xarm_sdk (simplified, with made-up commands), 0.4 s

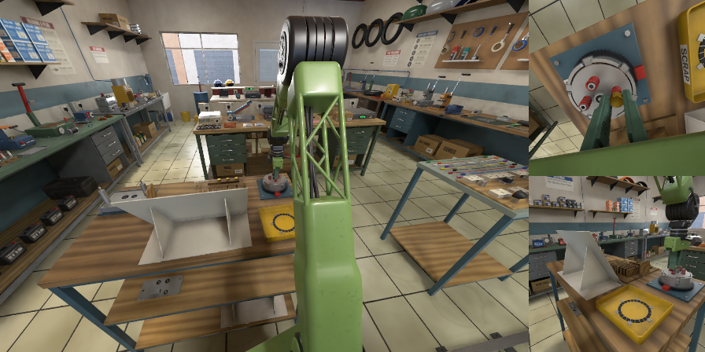R 755 -200 95, 0 0 -100, -95 31 0, 20. Base. Head -22 32. Camera 23 161 623, 78 -31 -54, -37 -93 0
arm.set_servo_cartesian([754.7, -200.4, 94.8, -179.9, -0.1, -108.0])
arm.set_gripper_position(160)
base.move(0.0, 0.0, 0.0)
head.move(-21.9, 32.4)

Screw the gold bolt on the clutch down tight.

arm.set_servo_cartesian([754.8, -200.2, 94.8, -180.0, -0.1, -145.9])
arm.set_gripper_position(0)
base.move(0.0, -0.1, 0.0)
